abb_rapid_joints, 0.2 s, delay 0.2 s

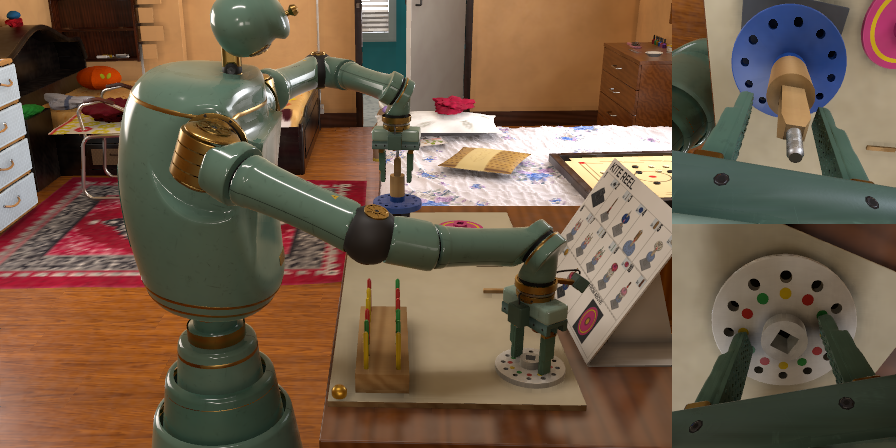R joints 78 26 -76 48 103 -98 18, 622 -279 35, 0 0 -100, 54 -84 0, 58. L joints 108 72 -102 124 124 -105 -13, 393 323 180, 0 0 -100, 99 -12 0, 52. Torso joints 311. Base. Camera 381 -1464 730, -7 93 -35, 100 7 -3
T_ROB_R: MoveAbsJ [77.7,26.2,-75.8,48.3,102.9,-97.9,18.0], vmax, fine, tool0;
T_ROB_R: g_MoveTo 57.9;
T_ROB_L: MoveAbsJ [108.5,72.4,-102.0,124.4,124.3,-104.6,-12.6], vmax, fine, tool0;
T_ROB_L: g_MoveTo 51.6;
Set_torso [311.0];
Set_base [0.0,0.0,0.0];

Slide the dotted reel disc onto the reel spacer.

T_ROB_R: MoveAbsJ [77.7,26.0,-75.8,47.8,102.7,-97.7,17.6], vmax, fine, tool0;
T_ROB_R: g_MoveTo 17.9;
